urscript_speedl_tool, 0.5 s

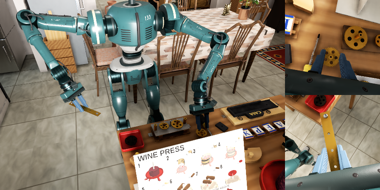R -312 669 759, 45 86 -24, -48 1 -88, 24. L 301 744 693, 12 87 -48, -96 -1 -26, 34. Base. Camera 816, -1 61 79, 100 1 0

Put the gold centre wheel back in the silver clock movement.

speedl(in_tool([0.000, 0.000, 0.000, 0.00, 0.00, 0.00]), a=5) # right
rq_move(253) # right
speedl(in_tool([-0.029, 0.000, 0.054, 0.01, 0.01, 0.00]), a=5) # left
rq_move(177) # left
set_base([0.000, 0.000, 0.000])
